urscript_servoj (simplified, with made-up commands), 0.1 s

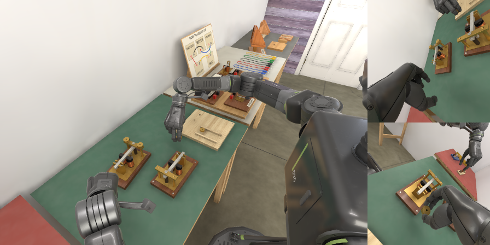R joints 72 52 -68 86 110 -78 -63, 473 -227 110, 0 0 -100, -4 100 0, 17, tips 15 30 124, 24 64 126, 7 62 125, -10 41 57, -22 41 51. L joints 67 40 -56 96 70 -60 -21, 571 129 162, 33 2 -94, -45 88 -14, 25, tips 15 -19 124, 15 -74 125, 6 -44 75, -10 -40 66, -21 -39 60. Torso joints 318. Base. Camera 268 327 713, 23 -71 -66, -95 -32 0
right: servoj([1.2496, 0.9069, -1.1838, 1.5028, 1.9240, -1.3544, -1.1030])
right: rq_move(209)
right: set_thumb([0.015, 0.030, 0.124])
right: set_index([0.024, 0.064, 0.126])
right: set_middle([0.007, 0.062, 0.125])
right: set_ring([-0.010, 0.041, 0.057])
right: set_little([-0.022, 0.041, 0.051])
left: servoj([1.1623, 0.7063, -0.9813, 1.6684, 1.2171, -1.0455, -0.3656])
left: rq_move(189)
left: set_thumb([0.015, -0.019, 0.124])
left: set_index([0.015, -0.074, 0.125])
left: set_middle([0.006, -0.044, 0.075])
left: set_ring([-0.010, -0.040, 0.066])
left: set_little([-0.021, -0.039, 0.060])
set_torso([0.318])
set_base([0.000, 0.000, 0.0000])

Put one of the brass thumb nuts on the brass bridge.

right: servoj([1.2926, 0.7676, -1.1917, 1.4695, 1.8982, -1.3817, -1.0598])
right: rq_move(248)
right: set_thumb([0.016, 0.043, 0.121])
right: set_index([0.023, 0.056, 0.124])
right: set_middle([0.006, 0.057, 0.123])
right: set_little([-0.022, 0.042, 0.051])
left: servoj([1.1614, 0.7068, -0.9811, 1.6689, 1.2172, -1.0447, -0.3659])
left: set_middle([0.007, -0.043, 0.074])
